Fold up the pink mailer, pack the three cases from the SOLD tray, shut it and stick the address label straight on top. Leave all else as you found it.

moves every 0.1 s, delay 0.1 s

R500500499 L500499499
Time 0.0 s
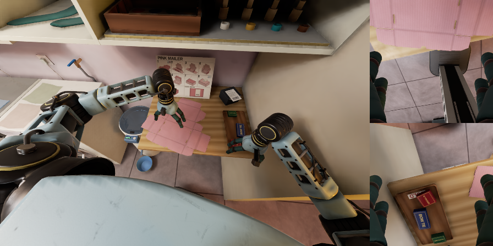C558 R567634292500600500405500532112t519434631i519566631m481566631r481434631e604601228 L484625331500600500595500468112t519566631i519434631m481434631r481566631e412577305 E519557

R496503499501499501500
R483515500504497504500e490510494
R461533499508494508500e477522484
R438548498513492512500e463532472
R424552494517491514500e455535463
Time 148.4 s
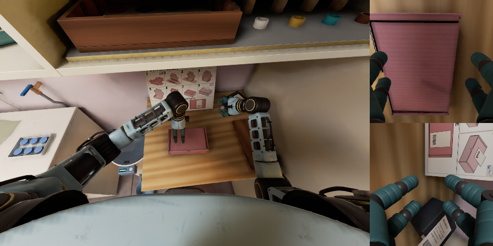C558 R555634356470574560490435575029t518477631i519523631m481523631r481478631e573616250 L495645324499600501496499600097t518554631i519441631m481438631r481553631e432600280 E500558

R591462506531505497500 L469499529508500501500
R591463506530505498500 L469499529507500501500
R584466506528505498500e523493488 L471499526507500501500i500501500
R561475503520504498500 L479499518
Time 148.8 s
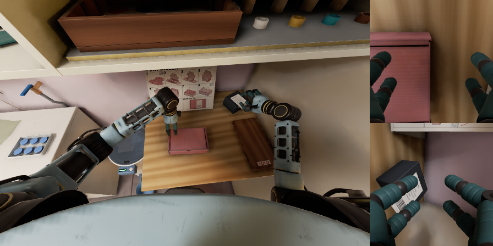C558 R582622359474552581491415552030t518477631i519523631m481523631r481477631e583615242 L485644334499600509496491600093t518554631i519445631m481446631r481553631e427598281 E500558

hold
R513493499505502499500
R503497499
hold
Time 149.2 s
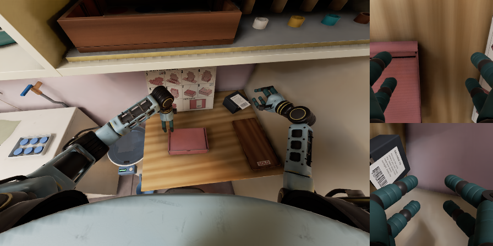C558 R597616360477538590491408537030t518477631i519523631m481523631r481477631e586614240 L480644339499599513496487599092t518554631i519446631m481446631r481553631e423597281 E500558

hold
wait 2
R498499499
R497499499
hold
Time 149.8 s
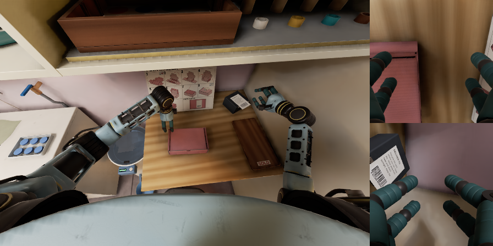C558 R597616360478538590491407537030t518477631i519523631m481523631r481477631e586614240 L480644339499599513496487599092t518554631i519446631m481446631r481553631e423597281 E500558

hold
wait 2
R499500499
R499502499 L499499499
R499505499e500506501 Le501506501
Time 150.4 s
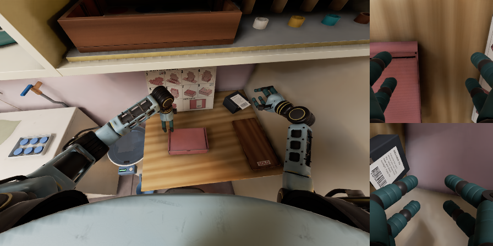C558 R597616360478538590491407537030t518477631i519523631m481523631r481477631e586614240 L480644339499599513496487599092t518554631i519446631m481446631r481553631e423597281 E500558

R499509499e500510501 Le501509502
R499513498e500515502 L500499499e501512503
R499515499e500517502 Le500513504
R499518499e500520501 Le500515505
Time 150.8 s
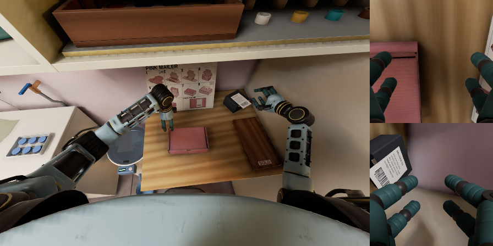C558 R597616360478538590491407537030t518477631i519523631m481523631r481477631e586613240 L480642339499599513496487599092t518554631i519446631m481446631r481553631e423596281 E500558

R499521499e501523502 Le500517506
R500524499e501525501 Le500519506
R500526499e500527501 Le500520507
R500528499e500528501 L499499499e501520507
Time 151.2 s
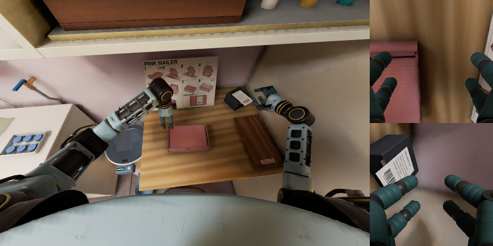C558 R597616360478538590491407537030t518477631i519523631m481523631r481477631e586614240 L480635339499599513496487599092t518554631i519446631m481446631r481553631e423595283 E500558

R499529499e500529501 Le501520508
R499530499e500530501 Le502520508
R499530498e500530501 Le502521508
R499530498e500530501 Le503520508
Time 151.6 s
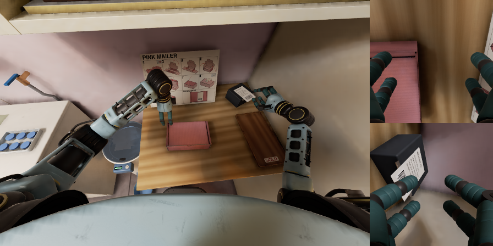C558 R597616360478538590491407536030t518477631i519523631m481523631r481477631e586614240 L480627339499599513496487599092t518554631i519446631m481446631r481553631e423592285 E500558

R499529498e500530501 Le503520508
R499528499e500530502 Le503519509
R499527499e500530502 Le504520509
R499524499e500527502 Le504518508
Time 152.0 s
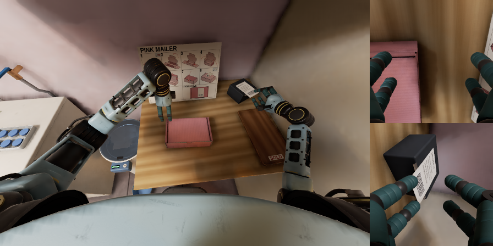C558 R597617360478538590491407537030t518477631i519523631m481523631r481477631e586614239 L480618339499599513496487599092t518554631i519446631m481446631r481553631e424589287 E500558

R499522499e501524502 L499500499e504516507
R500519499e501520502 Le503513506
R500516499e500517502 Le502510506
R499513499e500513502
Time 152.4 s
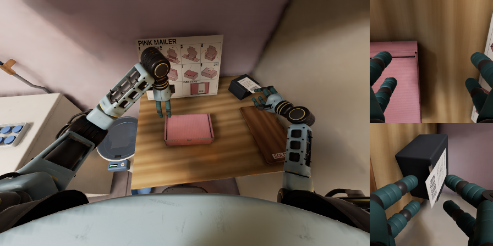C558 R597616360478538590491407537030t518477631i519523631m481523631r481477631e586614240 L480610339499599513496487599092t518554631i519446631m481446631r481553631e425587290 E500558

R499509499e500510501
hold
hold
hold
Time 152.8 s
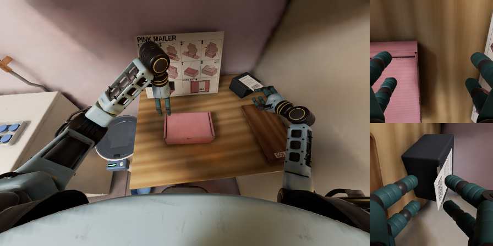C558 R597616360478538590491407537030t518477631i519523631m481523631r481477631e586614240 L480606339499599513496487599092t518554631i519446631m481446631r481553631e426585291 E500558

hold
R501502509t500505500i500496500m500494500r500505500
R502504519
R503505526t500505500i500496500r500506500
R503503528t500505500i500496500m500494500r500506500
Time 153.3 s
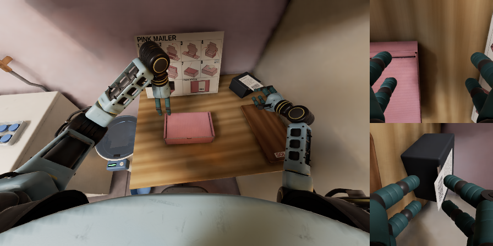C558 R597616361478538590491407536027t518479631i519522631m481521631r481479631e586613242 L480606339499599513496487599092t518554631i519446631m481446631r481553631e426585291 E500558

R502502526t500505500i500496500m500494500r500505500
R502500523t500505500i500496500m500494500r500505500
R501499516t500505500i500496500m500494500r500505500
Rt500505500i500496500m500494500r500505500 L499500499
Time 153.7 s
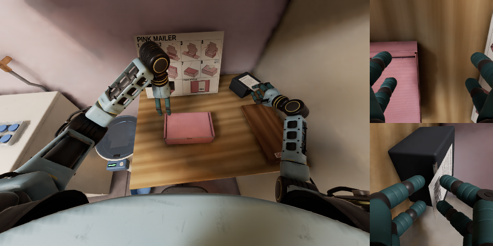C558 R598618371478538590491407537015t518486631i519517631m481513631r481486631e587611249 L480606339499599513496487599092t518554631i519446631m481446631r481553631e426585291 E500558

Rt500505500i500496500m500494500r500505500
Rt500505500i500496500m500494500r500506500
Rt500505500i500496501m500499500r500506500
R499499498t500504500i500496500
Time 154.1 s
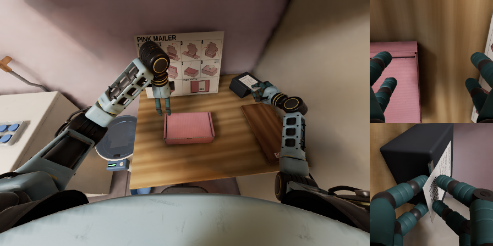C558 R599617373478538590491407536005t518491631i519512631m481508632r481491631e588611252 L480606339499599513496487599092t518554631i519446631m481446631r481553631e426585291 E500558

R498496494i500495500m500500499r500501499
R498491490t501500500i500497500
R498487485t500505497i500493497m500489495r500509496
R498482481t500510495i500487493m500482492r500516492
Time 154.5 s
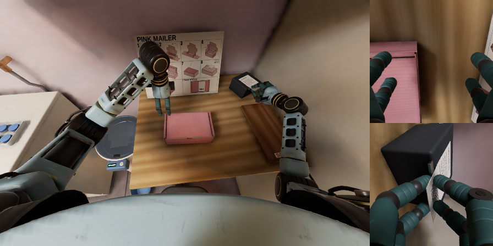C558 R598617372478538590491407537000t518494632i519509632m481509632r481493631e587611251 L480606339499599513496487599092t518554631i519446631m481446631r481553631e425585290 E500558

R498477477t500513493i500482490m500479489r500522488
R498472474r500520489
R498469474
R498467474e504501488
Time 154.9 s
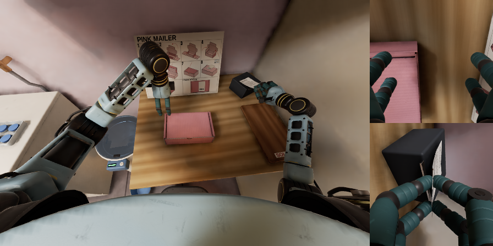C558 R598611366478538590491407537000t518496630i519507630m481506631r481495631e589612246 L480606339499599513496487599092t518554631i519446631m481446631r481553631e426585291 E500558

R497466474e504500489
R497466475e504500490
R498474481
hold
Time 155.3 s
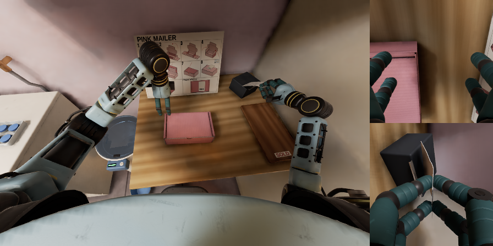C558 R597601359478538590491407537000t518496630i519507630m481506631r481495631e590612242 L480606339499599513496487599092t518554631i519446631m481446631r481553631e426585291 E500558

hold
R499498498
hold
hold
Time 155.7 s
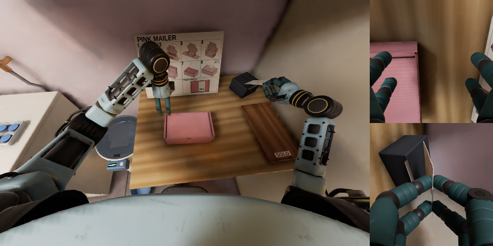C558 R597597356478538590491407537000t518496630i519507630m481506631r481495631e591612241 L480606339499599513496487599092t518554631i519446631m481446631r481553631e426585291 E500558

B499500500
B491500500
B479500500
B471500500
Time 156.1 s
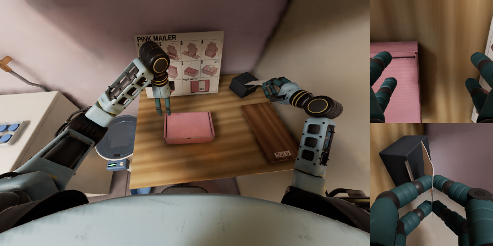C558 R597598356478538590491407537000t518496630i519507630m481506631r481495631e590612240 L480606339499599513496487599092t518554631i519446631m481446631r481553631e426585290 E500558

B475500500
B487500500
hold
hold
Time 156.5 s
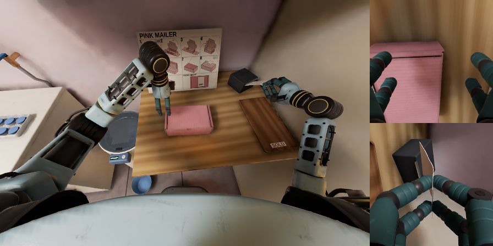C558 R597596357478537590491407536000t518496630i519507630m481506631r481495631e590612244 L480605340499599514496486599092t518554631i519446631m481446631r481553631e426585294 E500558

hold
hold
hold
hold
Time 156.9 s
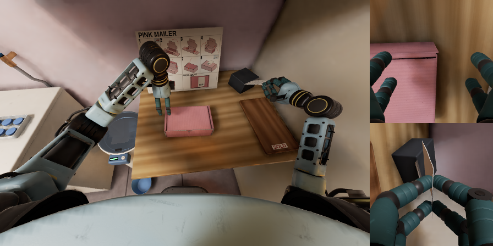C558 R597598356478538590491407537000t518496630i519507630m481506631r481495631e590612240 L480606339499599513496487599092t518554631i519446631m481446631r481553631e426585290 E500558

hold
hold
hold
hold
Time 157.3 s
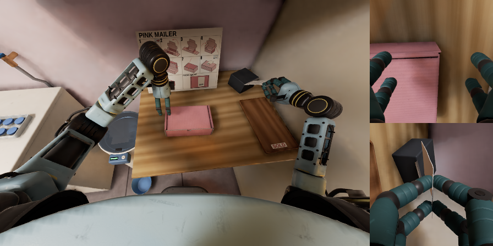C558 R597597356478538590491407537000t518496630i519507630m481506631r481495631e590612241 L480606339499599513496487599092t518554631i519446631m481446631r481553631e426585291 E500558

hold
Re513494495
Re531484487
Re547472480
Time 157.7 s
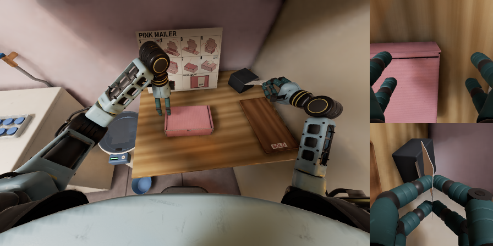C558 R597597356478538590491407536000t518496630i519507630m481506631r481495631e591611241 L480606339499599513496487599092t518554631i519446631m481446631r481553631e426585291 E500558

Re555462478
Re555454480
Re553449484
Re549444489
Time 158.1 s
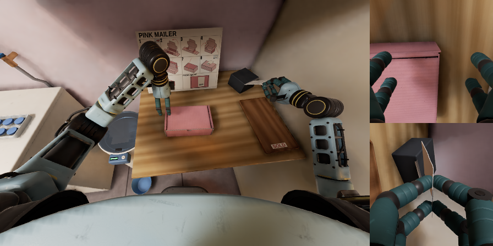C558 R597597356479538590491407536000t518496630i519507630m481506631r481495631e606602234 L480606339499599513496487599092t518554631i519446631m481446631r481553631e425585291 E500558

Re543442494
R478499498500502499500e522470500
R451498496500506498500
R425496495500510497500
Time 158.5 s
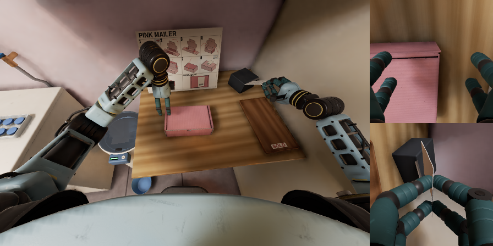C558 R596597356479538590491407537000t518496630i519507630m481506631r481495631e619586231 L480606339499599513496487599092t518554631i519446631m481446631r481553631e425585291 E500558

R412493495501513497500
R407490493502515497500
R407489490502515497500
R407489485502515497500
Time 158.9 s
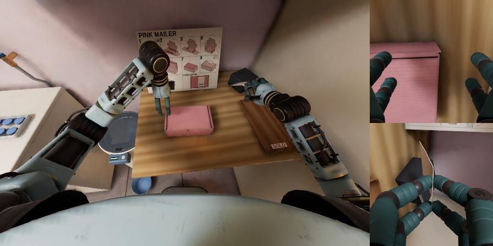C558 R573597355490539592492408538000t518496630i519507630m481506631r481495631e607601238 L480606339499599513496487599092t518554631i519446631m481446631r481553631e426585291 E500558

R408489479502515497500
R409490473502514497500
R410491467501514497500t500510495i501483490m501481490r501519489
R412492462501514497500
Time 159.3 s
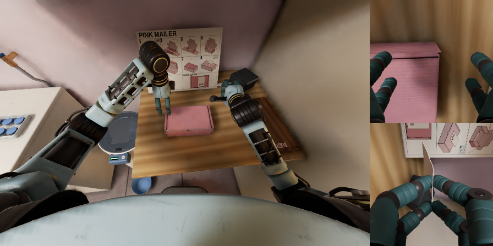C558 R546595350506538592495408538000t518496630i519507630m481506631r481495631e583614248 L480606339499599513496487599092t518554631i519446631m481446631r481553631e426585291 E500558

R414492459501514497500
R420496457501513497500e429498508
R428501455501512497500e439495502
R446510456500509498500e459497494
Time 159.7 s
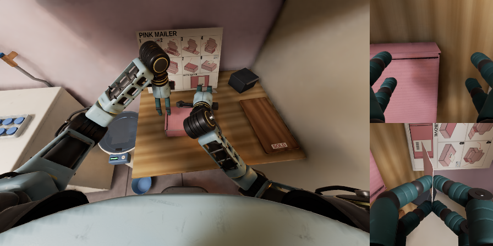C558 R523594340519537591498408539000t518496630i519507630m481506631r481495631e559616252 L480606339499599513496487599092t518554631i519446631m481446631r481553631e426585291 E500558

R466520458499506499500
R484527463497503499500
R495530467496501499500
R500529474496500499500
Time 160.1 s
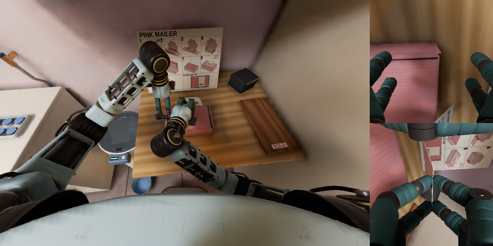C558 R506598326529537588500408539000t518496630i519507630m481506631r481495631e549616249 L480606339499599513496487599092t518554631i519446631m481446631r481553631e426585291 E500558

R501527479495500500500
R501523484495500500500
R501521487494500500500
R501516490
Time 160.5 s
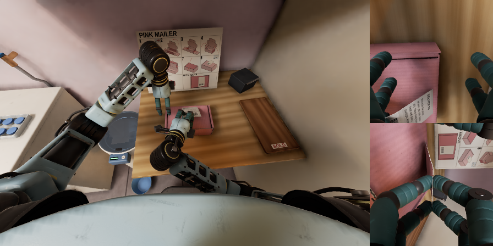C558 R505607319530541586499410543000t518496630i519507630m481506631r481495631e551618243 L480606339499599513496487599092t518554631i519446631m481446631r481553631e426585291 E500558

R501510493
hold
hold
hold
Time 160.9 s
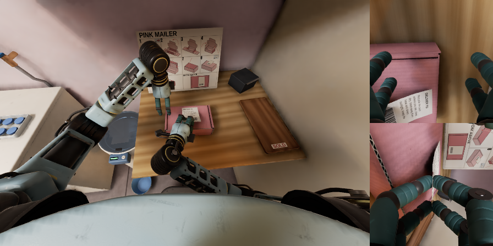C558 R505611317530544585499411547000t518496630i519507630m481506631r481495631e552618241 L480606339499599513496487599092t518554631i519446631m481446631r481553631e426585291 E500558

Rt499510495i501483491m501481490r501519489
hold
hold
hold
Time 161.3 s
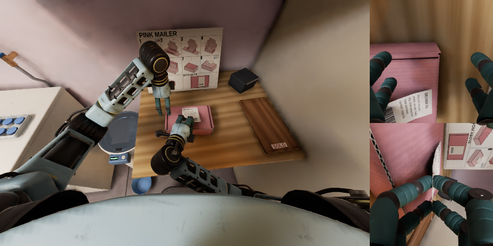C558 R506611317530544585499412547000t518496630i519507630m481506631r481495631e552618241 L480606339499599513496487599092t518554631i519446631m481446631r481553631e426585291 E500558

R502499499
hold
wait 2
R501500499
hold
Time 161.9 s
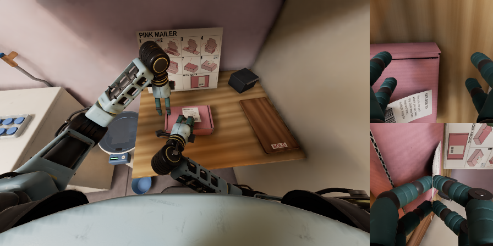C558 R506611317530544585499412547000t518496630i519507630m481506631r481495631e553618241 L480606339499599513496487599092t518554631i519446631m481446631r481553631e426585291 E500558

hold
R501500500 L526501511e515483513
L551502523e531465524
L572503534e552455529
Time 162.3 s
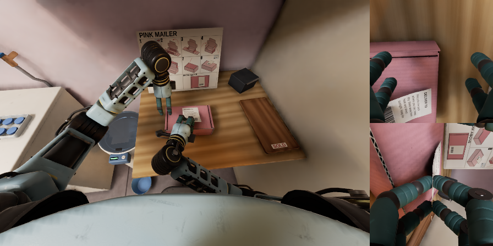C558 R506611317530544585499412547000t518496630i519507630m481506631r481495631e553618241 L481606339499599513496487599092t518554631i519446631m481446631r481553631e427584292 E500558

R502500501 L577505536
L562514529
R500499500 L541523518
R499499500500501500500 L521527509
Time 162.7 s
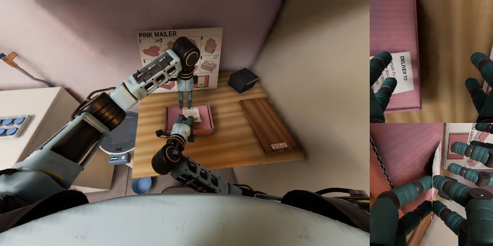C558 R506611317530544585499412547000t518496630i519507630m481506631r481495631e552618240 L504609350498599512496488599092t518554631i519446631m481446631r481554631e443572299 E500558

L508524503
L503516501
hold
L501505499
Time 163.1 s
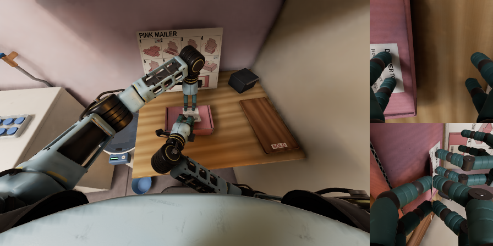C558 R506611318531544584499412547000t518496630i519507630m481506631r481495631e552618241 L508615352499599512496488599092t518554631i519446631m481446631r481554631e449573299 E500558

hold
hold
hold
Rt500508496i501487493m501486493r501515492
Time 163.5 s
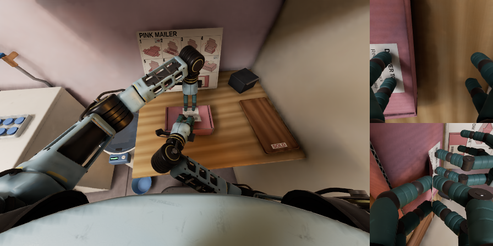C558 R506611318531544584499412547000t518496630i519507630m481506631r481495631e552618241 L508615352499599511496489599092t518554631i519446631m481446631r481554631e449573299 E500558

Rt500503499i500496498m500495498r500505498
Rt500499500i500501500m500501500r500499500
Rt500497500i500503500m500503500r500497500
Rt500495500i500505500m500505500r500495500
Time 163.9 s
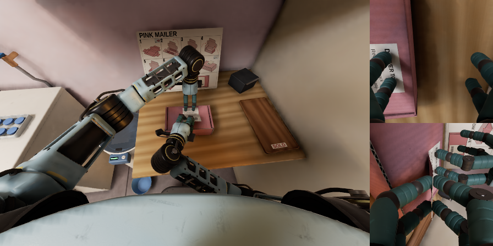C558 R506611318531544584499412547000t518495630i519509630m481507631r481494631e552618241 L508615352499599511496489599092t518554631i519446631m481446631r481554631e449573299 E500558

Rt500483500i500517500m500517499r500481499 Li500500501
Rt500479500i500513501m500514500r500479499
Rt501479500r500480499
Rt501486499r500487498 Lm500500501
